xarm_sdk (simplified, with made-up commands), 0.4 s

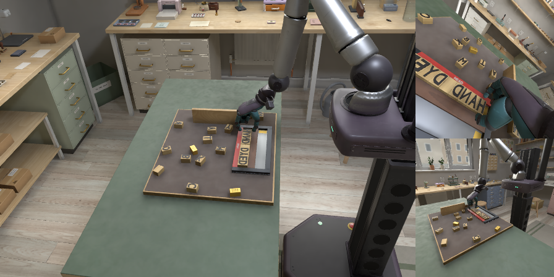R 441 -125 57, 0 0 -100, 100 1 0, 25, tips 15 19 125, 15 75 125, 6 43 73, -10 40 65, -22 38 57. Base. Camera 336 1000 901, 18 -77 -62, -98 -18 -7
arm.set_servo_cartesian([440.7, -125.5, 57.0, 179.9, -0.1, 90.5])
arm.set_gripper_position(219)
arm.move_thumb(14.8, 19.2, 124.5)
arm.move_index(14.7, 74.6, 125.3)
arm.move_middle(6.3, 43.3, 73.0)
arm.move_ring(-10.3, 40.2, 64.7)
arm.move_little(-21.5, 38.5, 57.3)
base.move(0.0, 0.0, 0.0)

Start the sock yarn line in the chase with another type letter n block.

arm.set_servo_cartesian([441.4, -141.0, 107.7, 179.9, 0.0, 89.5])
arm.set_gripper_position(236)
arm.move_thumb(14.8, 18.2, 124.5)
arm.move_index(14.7, 76.1, 125.3)
arm.move_middle(6.3, 43.5, 74.3)
arm.move_ring(-10.4, 40.2, 65.0)
arm.move_little(-20.5, 38.5, 59.3)
base.move(-0.1, -0.1, 0.0)
